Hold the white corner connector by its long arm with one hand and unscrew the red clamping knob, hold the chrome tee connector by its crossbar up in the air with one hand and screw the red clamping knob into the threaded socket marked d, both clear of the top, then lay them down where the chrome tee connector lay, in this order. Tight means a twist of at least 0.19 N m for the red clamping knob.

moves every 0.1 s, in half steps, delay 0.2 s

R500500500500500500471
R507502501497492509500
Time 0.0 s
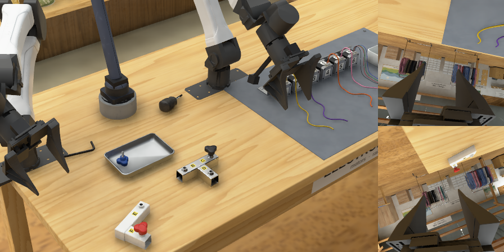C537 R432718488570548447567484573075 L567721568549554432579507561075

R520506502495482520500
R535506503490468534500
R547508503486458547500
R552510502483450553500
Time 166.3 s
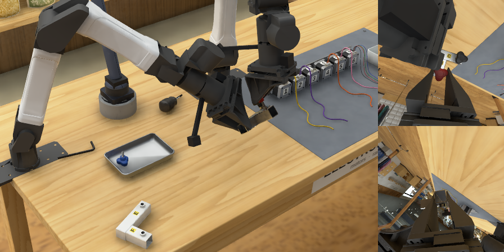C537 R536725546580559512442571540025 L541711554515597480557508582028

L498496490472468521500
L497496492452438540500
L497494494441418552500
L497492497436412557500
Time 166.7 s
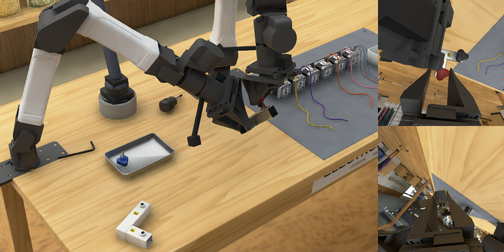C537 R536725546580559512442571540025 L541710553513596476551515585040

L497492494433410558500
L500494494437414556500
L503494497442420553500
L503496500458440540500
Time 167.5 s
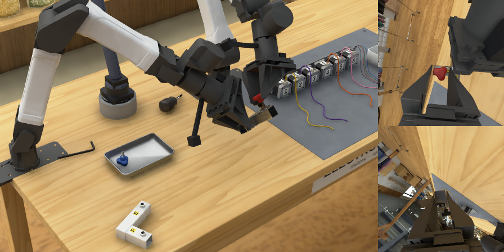C537 R535725546580559512442570540025 L541708552512563423443568547029

L492510503562584448500
L496508507567592442497
L500508508567592442500
L503506508565586445500
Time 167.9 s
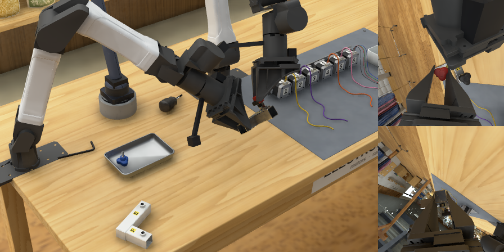C537 R535725546580559512442570540025 L540709552503583444493556583028

L506506505559580448500
L507504504547562459500
L507502501529540472512
L503500497500502497500
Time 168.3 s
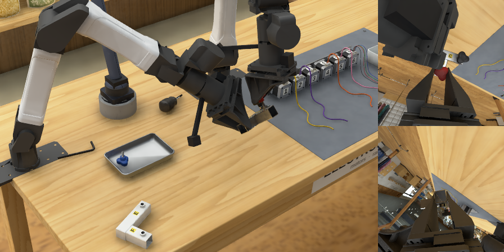C537 R536725546580559512442571540025 L540710554514597479556509582028

L500500494474466519500
L496498493452436540500
L496494493441420552500
L497490494434410559500
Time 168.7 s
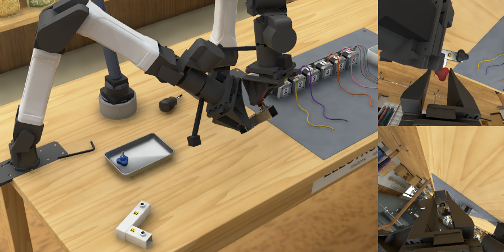C537 R536725546580559512442571541025 L541711554513596476551514585040

L498490496434410559500
L499494499437414556500
L501496499441420552500
L503498500458440540500
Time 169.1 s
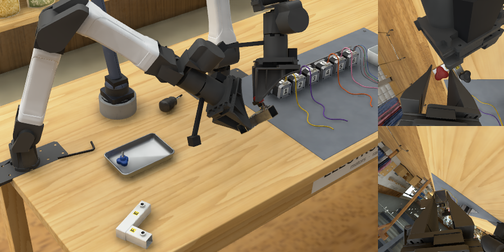C537 R536725546580559512442571540025 L540709552504580440482560578040

L503498500471458528500
L504498501484478515500
hold
hold
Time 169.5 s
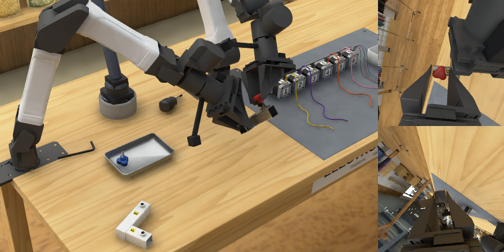C537 R536725546580559512442571540025 L541708552512563423441567545040

hold
L499504501515520487485
L499506501532544472500
L499502499548566457500
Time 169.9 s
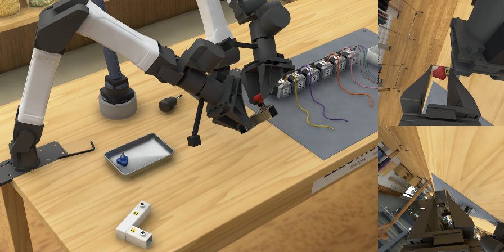C537 R536725546580559512442571541025 L541708552512562423441567545040

L494508503559580448500
L499508504566588444500
L500508506567590442500
L503506506563586447500
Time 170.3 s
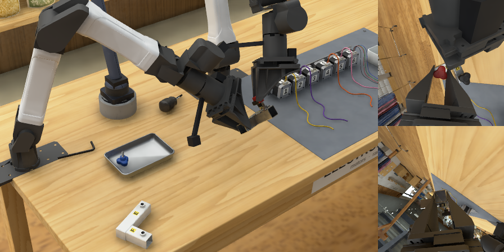C537 R535725546580559512442570541025 L540709552504583445494556583029

L504504504558578450500
L504502501545562460500
L504500498527538474511
L501498496499502499500
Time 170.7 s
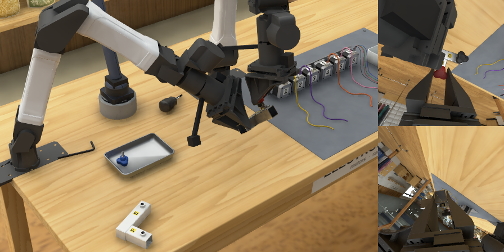C537 R535725546580559512442570541025 L540711554515597479557509582029

L498498493472466521500
L497496492452436540500
L498494493441418552500
L500492494434410556500
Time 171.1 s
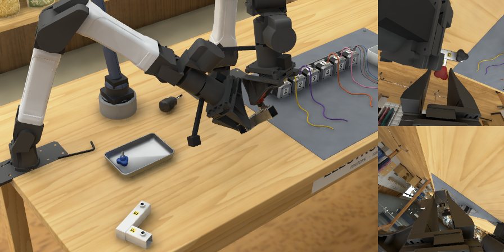C537 R535725546580559512442570541025 L541711554513596476551514585040

L501492496434412556500
L501492499437414556500
L503494500442422553500
L503498500456440541500
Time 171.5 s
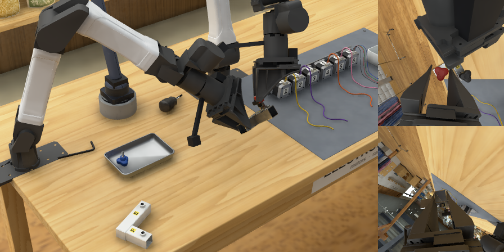C537 R535725546580559512442570541025 L541709552504579439482560578040

L503502500474464525485
L503502500500500500500
L499504501523534478500
L494506500544564459500
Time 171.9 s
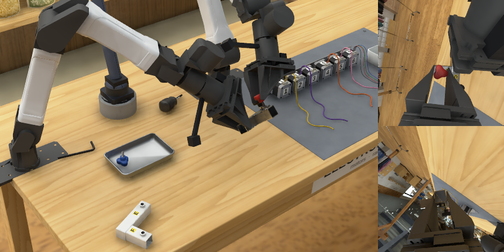C537 R536725546580559512442571541025 L541708552511564424443567548027

L493506502558582447500
L496508504564590443500
L497508506567592442500
L499506504563588447500
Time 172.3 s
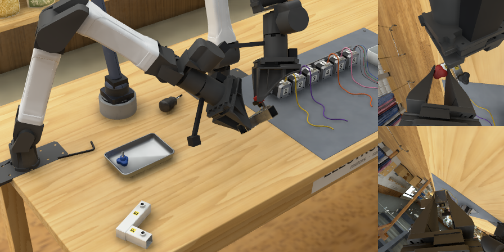C537 R536725546580559512442571541025 L541709553504583445493555583027

L500504503558580450500
L499504501545564460500
L499502499527540476513
L497500494501502501500
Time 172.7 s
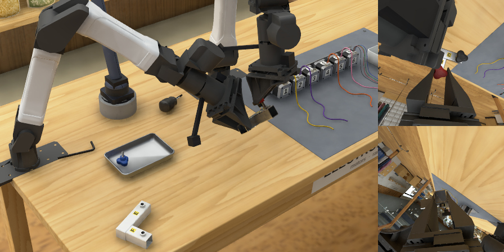C537 R536725546580559512442571541025 L541710554516596479556509582027

L494500492475468524500
L493498490453438541500
L497496494441418552500
L498492496434410556500
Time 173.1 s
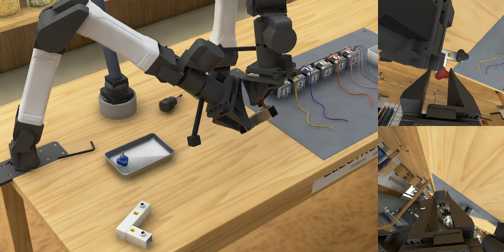C537 R536725546580559512442571541025 L541711553513596476551514585040

L500492497433410558500
L503492497437416556500
L504496498442422553500
L503498500455440540500
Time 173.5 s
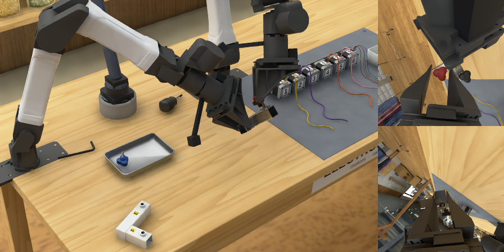C537 R536725546580559512442571541025 L541709552504580440482560578040

L501502501471462525485
L501502501499498501500
L496504502525534479500
L490506502548564460500
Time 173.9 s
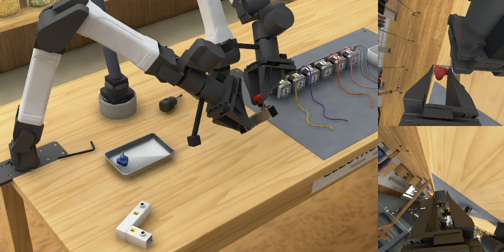C537 R535725546580559512442570540025 L542708552512563423444568547029

L489506503559582448500
L495506506566590444496
L496506507566592444500
L497506506563588447500
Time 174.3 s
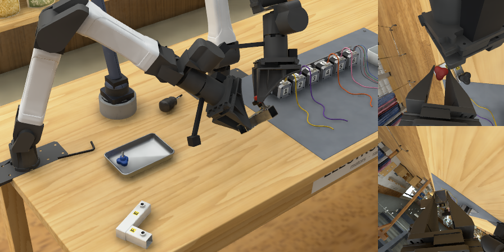C537 R535725546580559512442570541025 L541710552504583445493555583028

L499504504559580451500
L500502503545562463500
L500502500527538476512
L497500497500500500500
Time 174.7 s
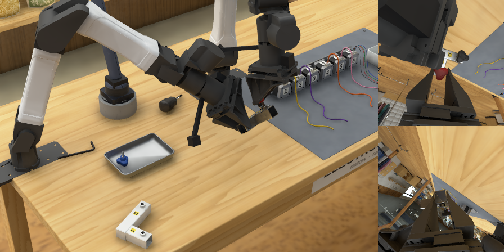C537 R536725546580559512442570541025 L541711554516597479557508582028

L496498496474468522500
L494496495453438541500
L497494494440418553500
L498492493434412556500
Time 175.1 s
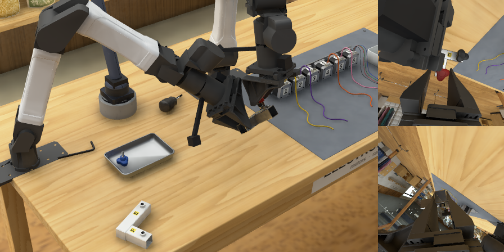C537 R536725546580559512442570541025 L541711553513596475551515585040

L498492496434412556500
L503494497437414556500
L504496498442422553500
L503498500456440541500
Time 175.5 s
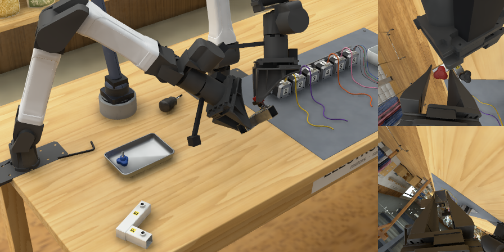C537 R536725546580559512442570541025 L541709552504579439482560578040

L501498501473462526485
L503500500500498500500
L499504501523534478500
L492508503547564459500
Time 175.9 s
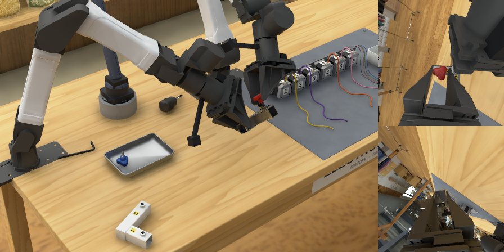C537 R535725546580559512441570540025 L542708552512563423443568547027

L490508505562584448500
L496508507567592442500
L496508507567592442500
L499506507565588445500
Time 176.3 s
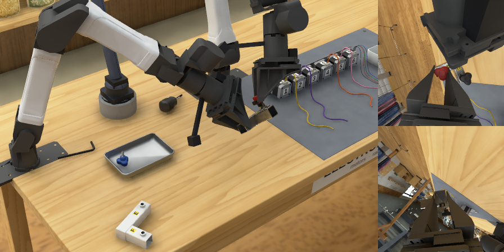C537 R536725546580559512442571540025 L541709552504583444493556583027

L502506507560580450500
L503502506545562460500
L501502501530542473513
L500500500515522487500
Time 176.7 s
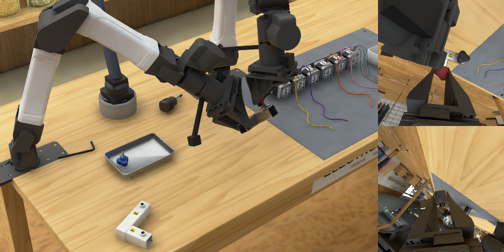C537 R536725546580559512442571540025 L541711554515597479556509582027

L500500500504508496500
hold
hold
hold
hold
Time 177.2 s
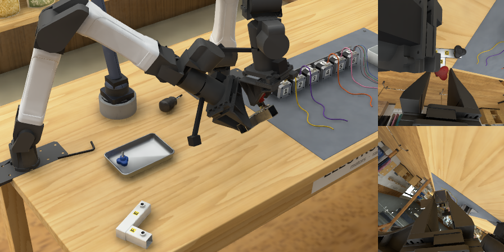C537 R536725546580559512442571540025 L541711554521597485567497574040

L500498500486480512500
L499498499470458527500
L497494497453436541500
L497492494441420552500
L498490496434410556500
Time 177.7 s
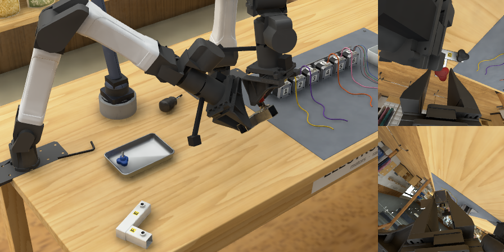C537 R536725546580559512442571540025 L541711553513596476551515585040

L498492496434410559500
L501496496437414556500
L503498497444422552500
L503498500455438540500
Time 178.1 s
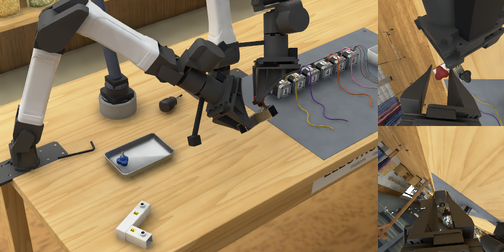C537 R536725546580559512442571540025 L541709552504580440482560578040

L503500503471462525485
L504502501499498501500
L497506500525534479500
L494508503548564460500
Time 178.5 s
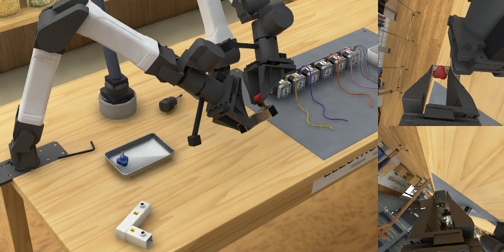C537 R536725546580559512442570540025 L542708552512563423444568547029

L495508506559582448500
L499508507566590444496
L500508508567592442500
L502506510564588443500
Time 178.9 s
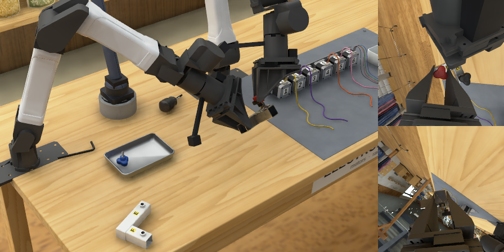C537 R536725546580559512442571540025 L541709552503583444493556583029

L503506508558580447500
L504504504545562460500
L503502503530542473511
L501500499501504499500
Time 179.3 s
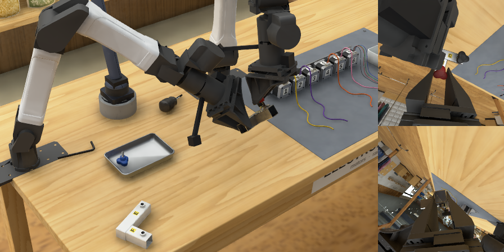C537 R536725546580559512442571540025 L541711554515596478556510583029

L500498494475468521500
L497496492453438541500
L496492493441420552500
L497490497434410556500
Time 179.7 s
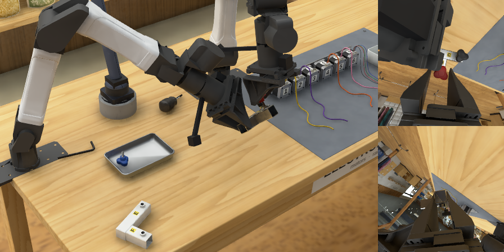C537 R536724546580559512442571540025 L541711554513596476551515585040

L497490497434410556500
L500492497437414556500
L504496498442422553500
L504498498456440541500
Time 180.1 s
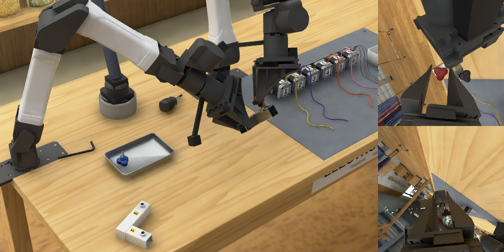C537 R536725546580559512442571540025 L541709553504579439482560578040

L501500501473462526485
L501502501500500500500
L499504501525534476500
L494504500547564459500
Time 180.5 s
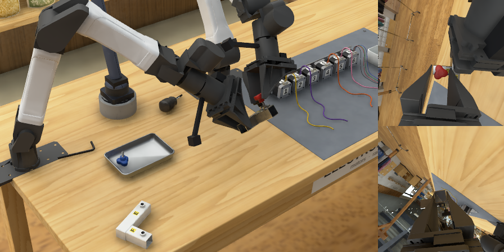C537 R536724546580559512442571540025 L541708552511564424443567548029

L494504503559582448500
L497506503563590444500
L499506504564592443500
L499504504563588444500
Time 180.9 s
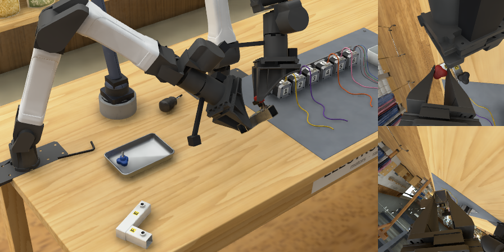C537 R536724546580559512442571540025 L541709553503584445493555583027

L502504504559582448500
L501502501545564463500
L500502497529540478513
L497500494500502500500
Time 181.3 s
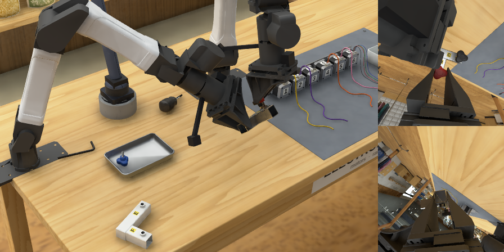C537 R536724546580559512442571540025 L541710554516596479556509582027

L496498493474468522500
L494498492452438540500
L497496494441418552500
L498492496436410557500
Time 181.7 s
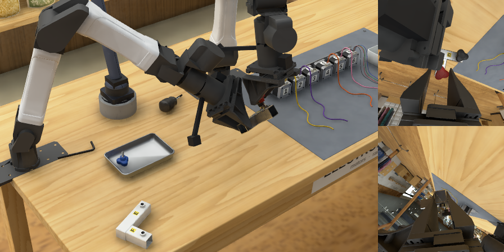C537 R536724546580559512442571540025 L541710553513596476551514585040

L501490496433410558500
L501494496434414556500
L501498499444422552500
L501498501458440540500
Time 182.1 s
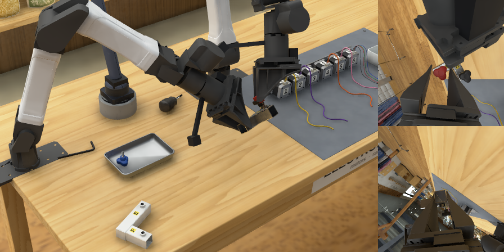C537 R536724546580559512442571540025 L541709552504579439482560578040

L503498503473462526485
L501502501499500501500
L496506502523534478500
L493508504547564459500
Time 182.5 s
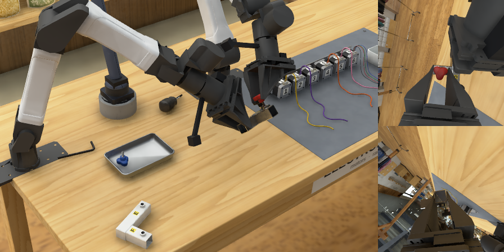C537 R536725546580559512442571540025 L542708552512563423443568547029

L492510506560584447500
L496510507567590442496
L497510509567592442500
L500508508565588445500
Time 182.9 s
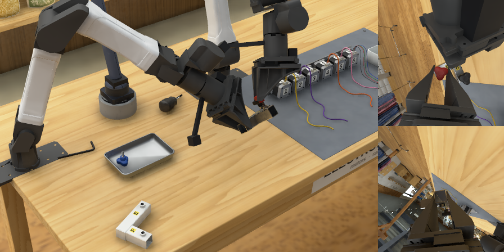C537 R536724546580559512442571540025 L541709553503583444493556583028

L502506507560580450500
L503504506547562462500
L503502503529540475512
L500500497501502499500
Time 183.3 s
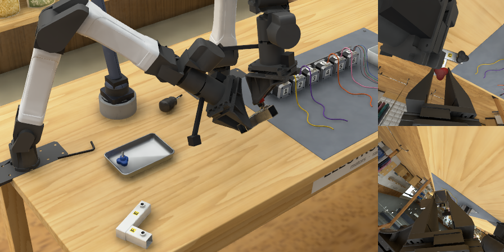C537 R536724546580559512442571540025 L541710554516596479556509582028

L497498494477468522500
L496498493453438541500
L498494493440418553500
L498492493434410556500
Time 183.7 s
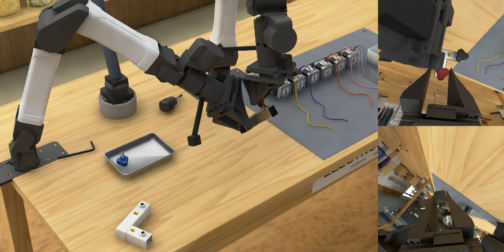C537 R536724546580559512442571540025 L541710553513596476551514585040

L498492493434410556500
L500494497437414556500
L504494498444422552500
L504498501455440540500
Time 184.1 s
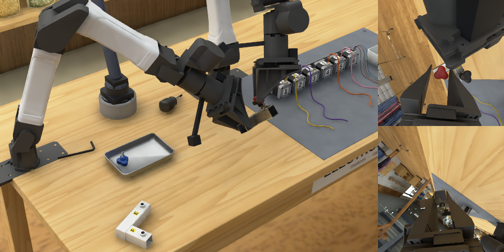C537 R536725546580559512442571540025 L541709552504580440482560578040

L504500501470460527500
L501502501484478515500
hold
hold
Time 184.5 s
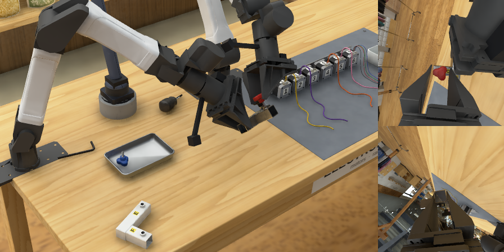C537 R536724546580559512442571540025 L542708552512563423441567545040

hold
L497502500515522487485
L496504502532544472500
L494502500548566457500
